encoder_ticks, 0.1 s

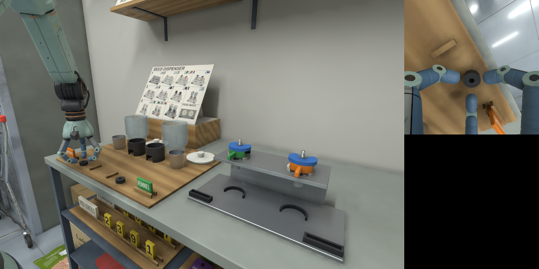R joints -40 29 111 -10 34 -71, 338 296 27, 0 -1 -100, -48 88 -1, 37, tips 0 -27 133, 23 13 133, -23 13 132. Torso joints 276. Base. Camera 15 -434 311, 80 54 -26, 56 -83 0
1595,2382,3311,1940,2440,1236,37,0,-27,133,23,13,133,-23,13,132,276,0,0,2048

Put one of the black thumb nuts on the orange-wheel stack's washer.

1597,2400,3313,1934,2418,1241,37,0,-27,133,23,13,133,-23,13,132,276,0,0,2048
